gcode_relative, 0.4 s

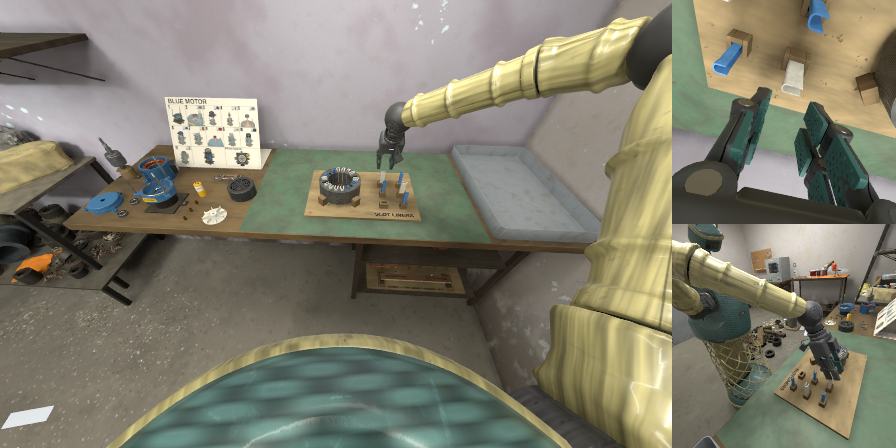R 898 -255 131, 42 -6 -90, 14 99 0, 36. Base. Camera 129 -6 618, 68 -5 -74, -7 -100 0

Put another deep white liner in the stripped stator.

G91 G1 X0.3 Y0.7 Z-11.6
